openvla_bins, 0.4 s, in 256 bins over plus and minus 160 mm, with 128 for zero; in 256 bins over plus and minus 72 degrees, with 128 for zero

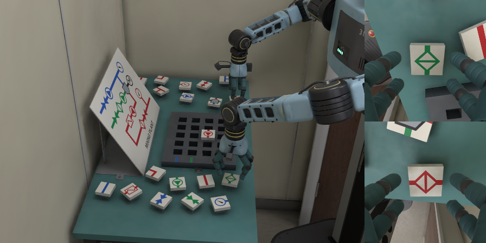R 216 -120 1893, 0 83 56, -3 -56 83, 53, tips 19 -34 131, 19 35 131, -19 35 131, -19 -35 131. L 157 152 1488, 1 83 56, -96 -15 23, 53, tips 19 35 131, 19 -35 131, -19 -35 131, -19 35 131. Base. Camera 1808, -1 -83 -56

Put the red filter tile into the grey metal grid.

128 132 131 128 128 128 122 128 128 128 128 128 128 128 128 128 128 128 128 128 128 128 128 128 128 123 128 128 128 128 128 128 128 128 128 128 128 128 128 128 128
